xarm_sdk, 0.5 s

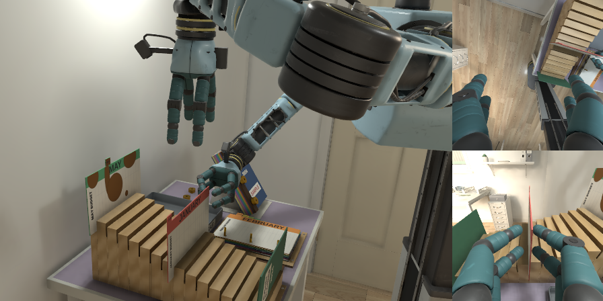R 420 -102 184, 25 95 -21, 97 -25 0, 13, tips 19 -15 131, 19 15 131, -19 15 131, -19 -14 131. L 415 218 461, 0 0 -100, 0 -100 0, 112, tips 19 66 131, 19 -66 131, -19 -66 131, -19 66 131. Base. Camera 301 895 663, 8 -94 -33, -99 -11 6
right.set_servo_cartesian([419.6, -102.5, 184.1, 179.3, -77.9, 76.0])
right.set_gripper_position(101)
right.move_thumb(18.6, -14.7, 131.2)
right.move_index(18.6, 14.7, 131.1)
right.move_middle(-18.6, 14.6, 131.2)
right.move_ring(-18.6, -14.0, 130.9)
left.set_servo_cartesian([415.1, 217.6, 461.3, -179.9, 0.1, 0.0])
left.set_gripper_position(850)
left.move_thumb(18.6, 66.1, 131.0)
left.move_index(18.6, -66.1, 131.0)
left.move_middle(-18.6, -66.1, 131.0)
left.move_ring(-18.6, 66.1, 131.0)
base.move(0.0, 0.0, 0.0)

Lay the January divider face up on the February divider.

right.set_servo_cartesian([419.8, -102.6, 184.6, 179.3, -77.9, 76.0])
right.set_gripper_position(0)
right.move_thumb(18.7, -5.0, 131.2)
right.move_index(18.6, 5.5, 131.1)
right.move_middle(-18.6, 5.4, 131.2)
right.move_ring(-18.6, -4.9, 130.9)
left.set_servo_cartesian([415.2, 217.6, 461.3, -179.9, 0.1, 0.0])
base.move(-0.1, 0.0, 0.0)
